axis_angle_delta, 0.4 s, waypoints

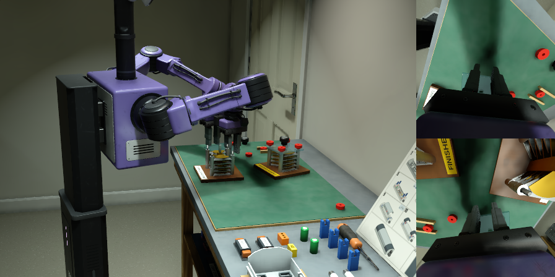R 450 9 63, 1 -1 -100, -99 -15 0, 28. L 430 135 63, 0 1 -100, 99 15 0, 27. Base. Camera -423 -1548 673, 42 85 -30, 90 -44 2

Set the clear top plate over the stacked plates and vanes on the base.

right position: -3.0 -3.1 7.7; rotation: 0.08 0.05 -1.00 9.0; gripper: 2.8
left position: -1.0 -3.6 7.7; rotation: -0.05 -0.01 -1.00 8.9
base: 0.0 0.0 0.0
